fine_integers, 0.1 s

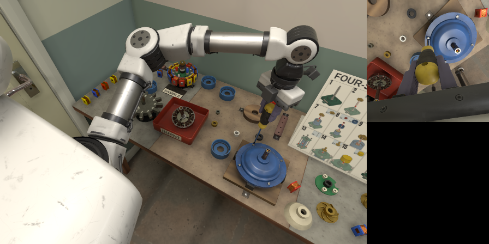R 685 -262 1031, -1 0 -100, -49 -87 0, 30. Base. Camera 199 -266 1499, 54 34 -77, 53 -85 -1
68542,-26234,103058,-30348,8010,109,2990,0,0,0

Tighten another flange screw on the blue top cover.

68477,-26262,103052,-31406,-117,117,2025,4,16,1
